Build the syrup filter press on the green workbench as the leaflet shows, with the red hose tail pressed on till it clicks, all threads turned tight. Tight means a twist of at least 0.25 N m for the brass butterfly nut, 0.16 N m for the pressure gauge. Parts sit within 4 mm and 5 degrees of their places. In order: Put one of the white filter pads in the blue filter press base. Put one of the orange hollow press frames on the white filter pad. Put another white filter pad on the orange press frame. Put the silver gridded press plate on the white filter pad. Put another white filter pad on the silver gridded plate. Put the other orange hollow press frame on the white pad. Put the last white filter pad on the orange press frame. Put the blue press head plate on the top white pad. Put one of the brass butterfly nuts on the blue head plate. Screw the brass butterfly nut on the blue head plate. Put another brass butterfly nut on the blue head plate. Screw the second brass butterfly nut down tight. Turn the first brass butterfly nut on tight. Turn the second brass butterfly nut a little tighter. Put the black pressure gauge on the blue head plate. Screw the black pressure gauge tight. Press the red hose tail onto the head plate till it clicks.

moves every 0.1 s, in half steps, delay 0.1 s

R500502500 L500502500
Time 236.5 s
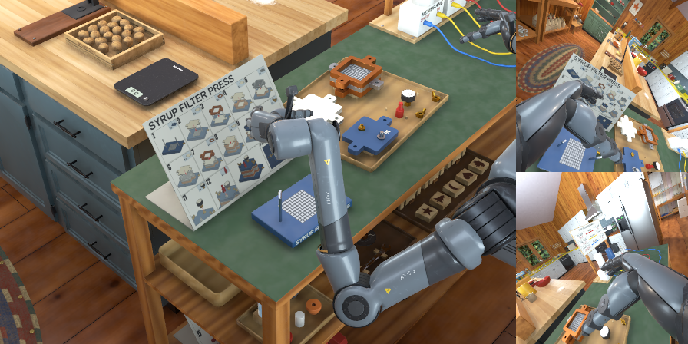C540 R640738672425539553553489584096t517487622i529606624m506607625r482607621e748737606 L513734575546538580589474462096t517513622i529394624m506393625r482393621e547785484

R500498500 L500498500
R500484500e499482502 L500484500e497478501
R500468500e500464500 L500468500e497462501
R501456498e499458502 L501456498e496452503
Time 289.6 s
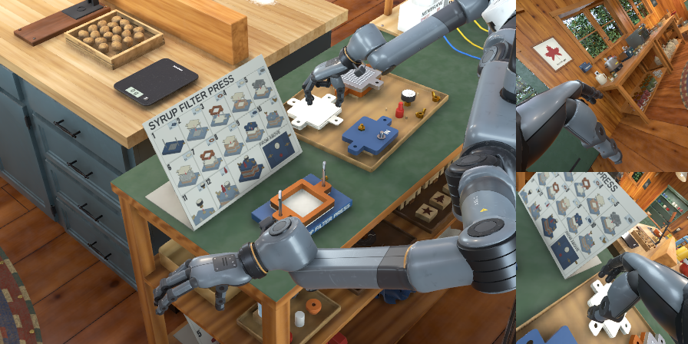C540 R541791666499600499406500535061t517508624i527585625m506585625r487540566e652715664 L468755463456589491588545516096t517513622i529394623m506393625r482393621e586697423

R445556529502536501500
R446554527502534501500
R451548523501530498500
R462534515501522498500
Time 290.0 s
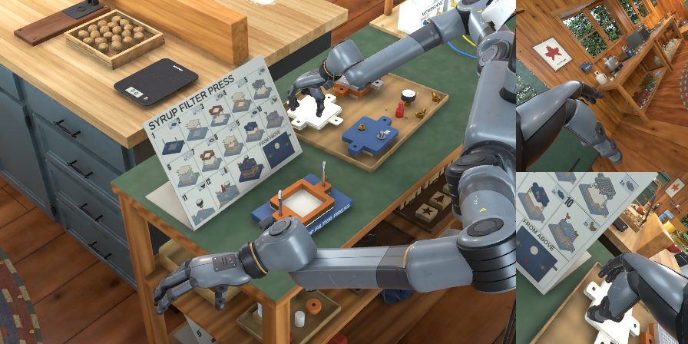C540 R529802673500600499418501558061t517508624i527585625m506585625r487540566e639730665 L467756463456589491588545516096t517513622i529394623m506393625r482393621e586697423

R474522506502516501500
R488510500
hold
L500502496
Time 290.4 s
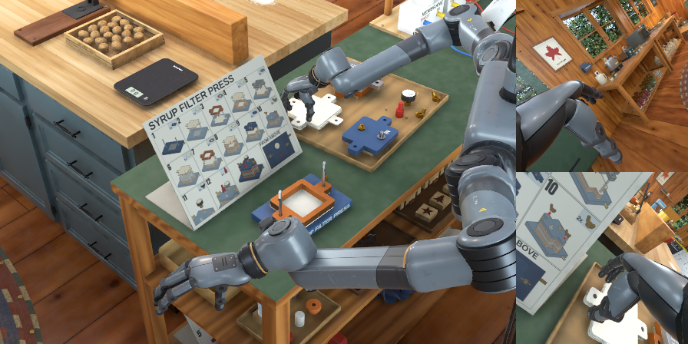C540 R526805675500600500423500563061t517508624i527585625m506585625r487540566e635735664 L467756463456589491588545516096t517513622i529394623m506393625r482393621e586697423

hold
R500502496
hold
R502506497t500505500i500496500m500495500
R502514501
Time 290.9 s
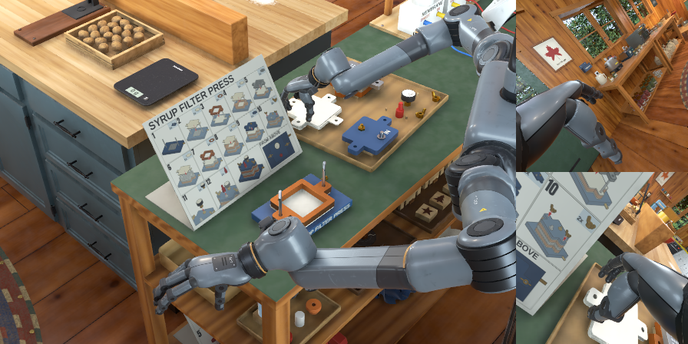C540 R526805675500600500423500563061t517508624i527585625m506585625r487540566e635735664 L467755463456589491588545516096t517513622i529394623m506393625r482393621e586697423

R503526504t500505500m500495500 L501504494
R501534503t500501500i500501500m500499500
R502534501t500509499i500496499m500495498r500500499
R503526499t500501500i500498500m500499500r500500501
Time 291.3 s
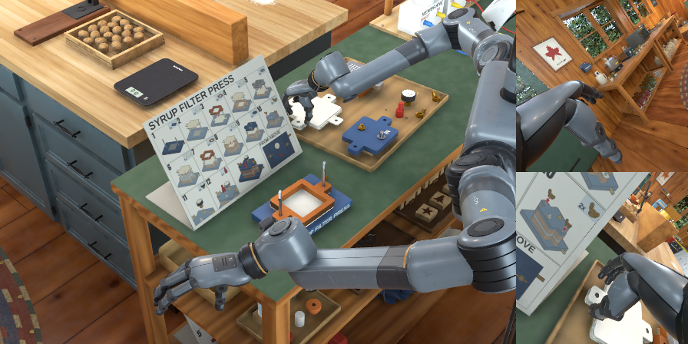C540 R525811676500600500423500563052t517513624i527582625m506580625r487540566e634738663 L467755463456589491588545516096t517513622i529394623m506393625r482393621e586697423

R504516497t500506499i500496499m500496499r500501500
R505508498t500497500i500499500m500501500r500500501
Rm500501500
hold
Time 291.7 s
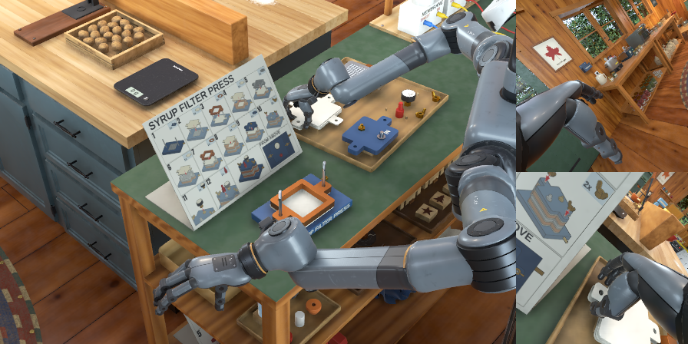C540 R526814677500600500423500563047t517515623i526579624m506578624r487540567e634739663 L467756463456589491588545516096t517513622i529394623m506393625r482393621e586697423

hold
hold
R504500497501502498500 L499504497
Rt500503500i500497500m500497500
R502500497500500500500t500508500i499492500m500492500
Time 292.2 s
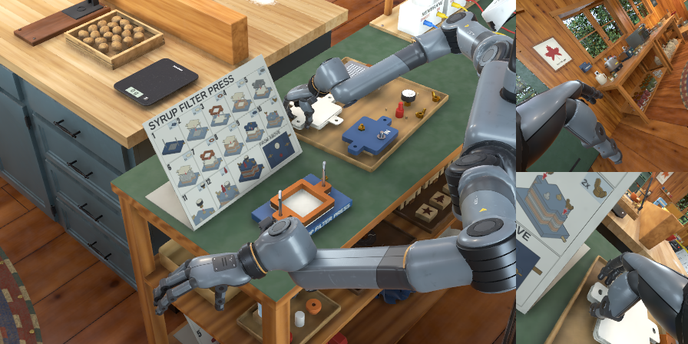C540 R526814677500600500423500564045t517516623i526578625m506578624r487540567e634739663 L467756463456589491588545516096t517513622i529394623m506393625r482393621e586697423

Rt500512500i499488500m500488500
Rt500511500i499488500m500488500 L502502497
Rt500510500i499488500m500488500
Rt501503499i500499499m500499499
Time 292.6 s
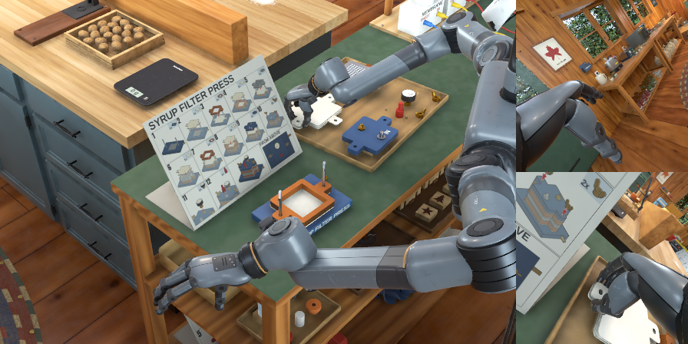C540 R526814677500600500423500564030t516521624i525567626m506567626r487540567e634739663 L467755463456589491588545516096t517513622i529394623m506393625r482393621e586697423

Rt502514497i500496498m500496497r500500497
Rt503524493i499493497m500493496
Rt502524493i499489497m500490496r500500497
Rt502525493i499486497m500488496r500500497
Rt502524493m500487496r500500497
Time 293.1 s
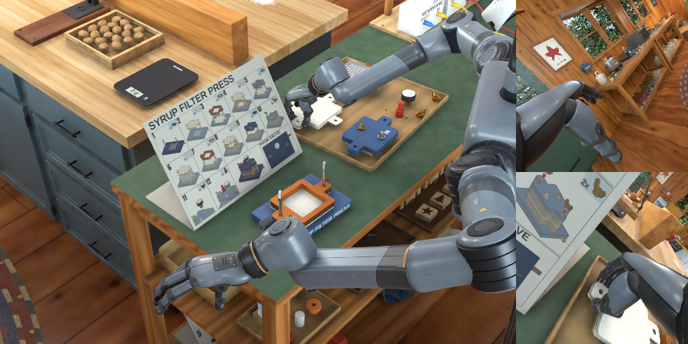C540 R526814677500600500423500564028t517524623i526569625m506569624r487540563e634739663 L467755463456589491588545516096t517513622i529394623m506393625r482393621e586697423

Rr500500497 L501504494
Rr500500497
hold
Rr500501497
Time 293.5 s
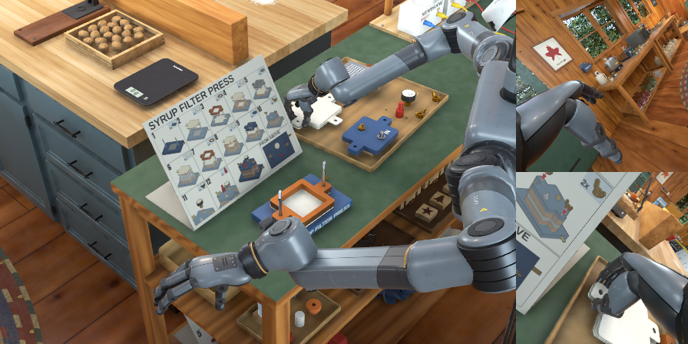C540 R526814677500600500423500564028t516524623i525568625m506568625r487540560e634739663 L467755463456589491588545516096t517513622i529394623m506393625r482393621e587697423

R503500495
hold
Rr500501499
hold
hold
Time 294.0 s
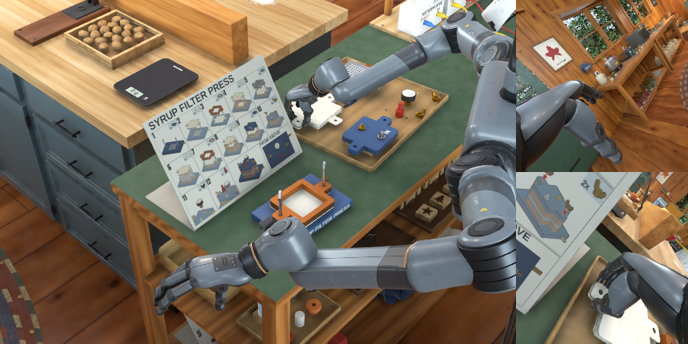C540 R526814677500600500423500564028t516523623i525568625m506568625r487542557e634739663 L467756463456589491588545516096t517513622i529394623m506393625r482393621e587697423

Rt504524493r500497501
R504500497 L499504497
hold
Rr500498501
Rt502525493m500489496
hold
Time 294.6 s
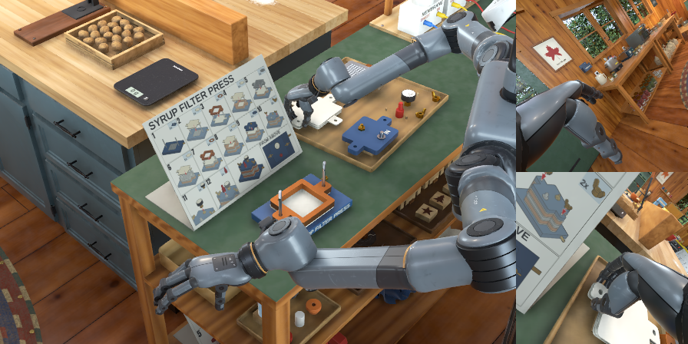C540 R526814677500600500423500564028t517523623i525568625m506568625r487538559e635739663 L467756463456589491588545516096t517513622i529394623m506393625r482393621e586697423

hold
hold
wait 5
R501480494
R501458494
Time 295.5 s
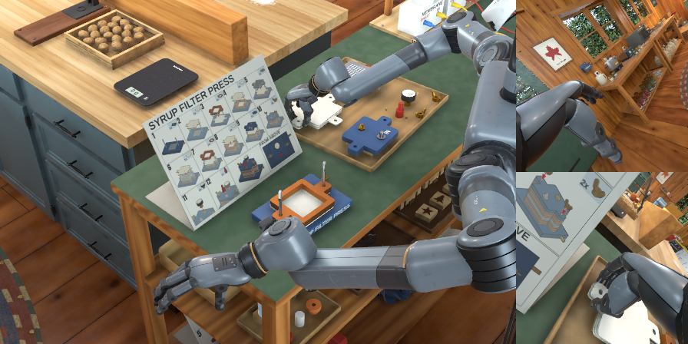C540 R526812677500600500423500564028t517523623i525568625m506568625r487538559e635738663 L467756463456589491588545516096t517513622i529394623m506393625r482393621e586697423

R506436490500498500500e499468506
R513420477500496500500e510456508
R522412460500492500500
R529412443501490498500
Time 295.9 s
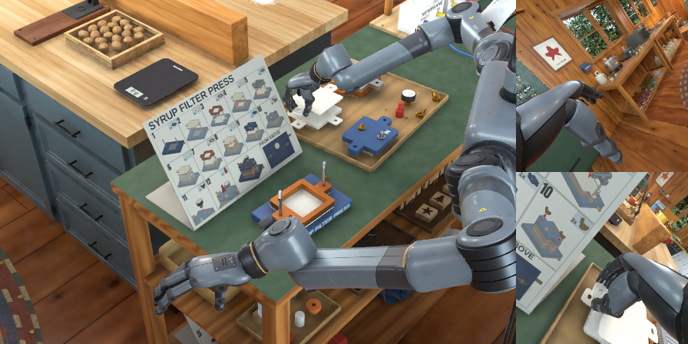C540 R528796673499600500421499561028t517523623i525568625m506568625r487538559e639728665 L467756463456589491588545516096t517513622i529394623m506393625r482393621e586697423

R533414436499488497500
R532416433498486499500
R531416432498486499500
R527416430499488497500
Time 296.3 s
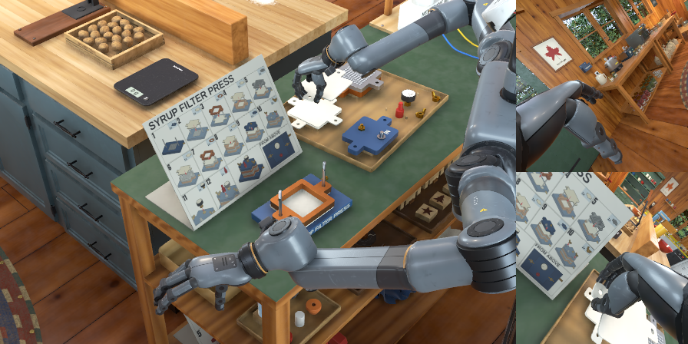C540 R535779661499600500416499554028t517523623i525568625m506568625r487538559e647717665 L467756463456589491588545516096t517513622i529394623m506393625r482393621e586697423

R519416428501488498500
R509416425501486498500 L501502494
R494420424499484497500
R477424421498484499500e457502504
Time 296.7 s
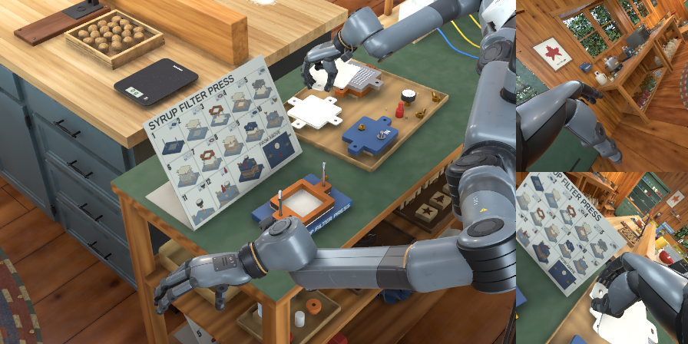C540 R538761646500600501411499546028t517523623i525568625m506568625r487538559e646711664 L468755463456589491588545516096t517513622i529394623m506393625r482393621e587697423

R456434423498488499500e433514506
R440446428499490497500 L497506496
R421460436
R408472442500498500500
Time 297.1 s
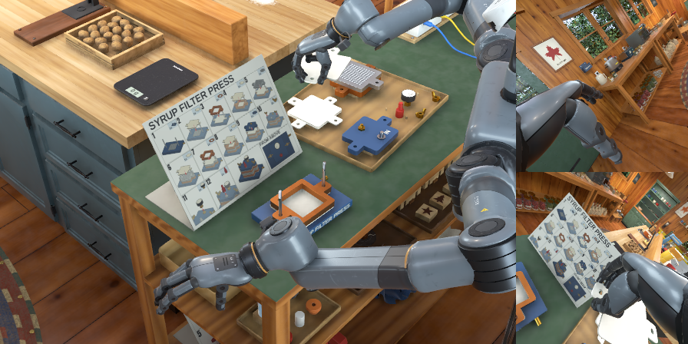C540 R528747631500600500407500537028t517523623i525568625m506568625r487538559e625715664 L467755463456589491588545516096t517513622i529394623m506393625r482393621e586697423

R405484445502502501500
R405496445502506501500
R409508441499512502500
R420522435499518502500e422510455 L500504496
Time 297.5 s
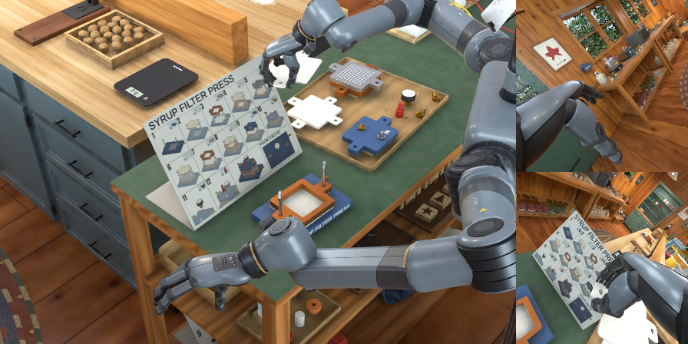C540 R505744617501600500409501542028t517523623i525568625m506568625r487538559e600719654 L467755463456589491588545516096t517513622i529394623m506393625r482393621e587697423

R437542428501520503500
R454558422501522503500
R475570422501524503500
R491578422501522503500
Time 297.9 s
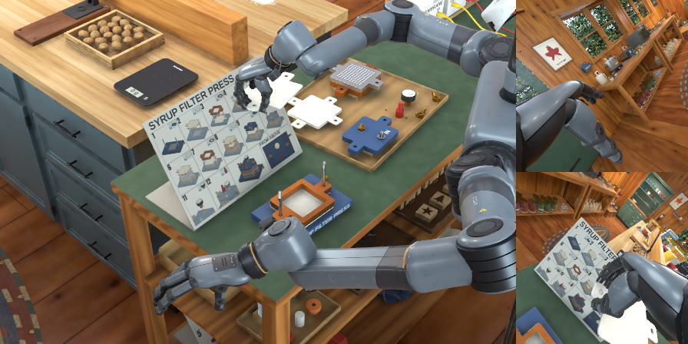C540 R494754603501600500416501554028t517523623i525568625m506568625r487538559e585723641 L467756463456589491588545516096t517513622i529394623m506393625r482393621e586697423

R502584423502520501500
R509584427500520500500
R511580431500520500500e486538472
R513572436500516500500e490532476
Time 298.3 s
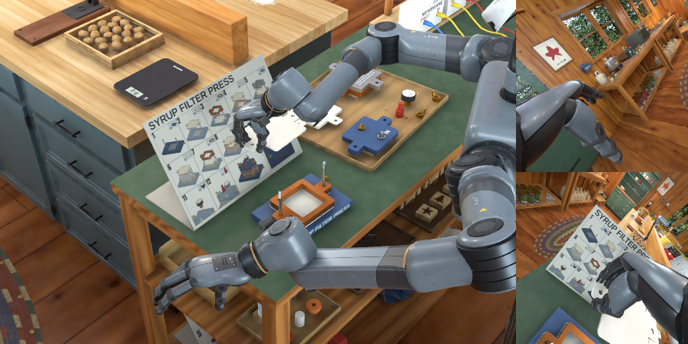C540 R495774585501600500427501568028t517523623i525568625m506568625r487538559e577732630 L467756463456589491588545516096t517513622i529394623m506393625r482393621e586697423

R511554451499512502500e496526486
R509536468499508502500
R504518484500504500500
hold
